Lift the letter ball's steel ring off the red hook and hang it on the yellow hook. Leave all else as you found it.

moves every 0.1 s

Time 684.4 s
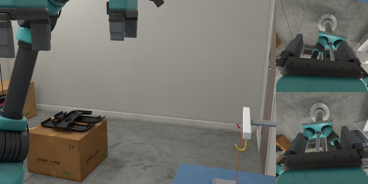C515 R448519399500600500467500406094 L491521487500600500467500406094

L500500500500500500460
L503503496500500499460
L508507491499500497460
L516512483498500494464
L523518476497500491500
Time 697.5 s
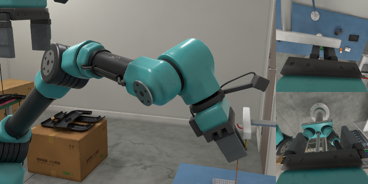C515 R448519399500600500467500406094 L549567391554583483470500405015

L503502499494500483500
L502502499495500486500
L502502499497501489500
L501501500498501494500
hold
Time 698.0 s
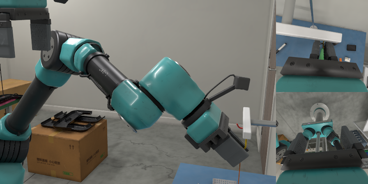C515 R448519399501600500467500406094 L550568390571567478469500405015

hold
hold
hold
hold
hold
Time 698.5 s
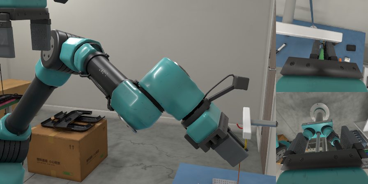C515 R448519399501600500467500406094 L550568391571567477469500405015

hold
hold
hold
hold
hold
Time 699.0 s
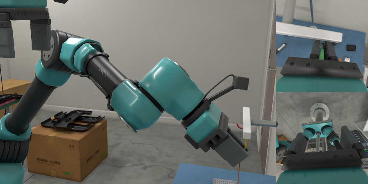C515 R448519399501600500467500406094 L550568390571567477469500405015

L500500500500500500515
hold
hold
hold
L499500500500500500530
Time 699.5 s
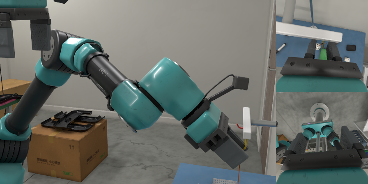C515 R448519399501600500467500406094 L550568391571567477469500405034

L495500501
L489500503
L480500507
L472500509
L466499511
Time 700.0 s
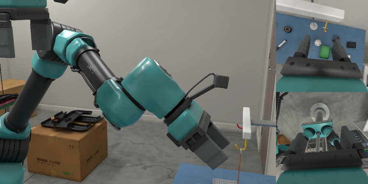C515 R448519399500600500467500406094 L540568394571567477469500405060

L465500511
L470500509
L480501506
L490501504
hold
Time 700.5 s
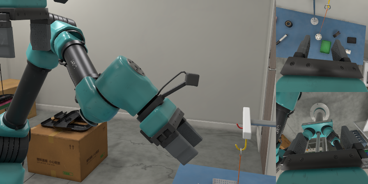C515 R448519399500600500467500406094 L528568397571567477469500405060

hold
L500500499
hold
hold
hold
hold
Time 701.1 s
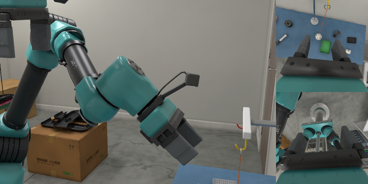C515 R448519399501600500467500406094 L528568397571567477469500405060

hold
hold
hold
hold
hold
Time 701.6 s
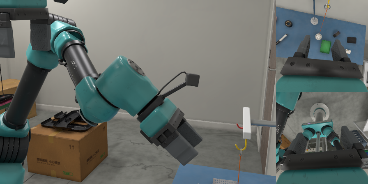C515 R448519399501600500467500406094 L528568397571567477469500405060

done
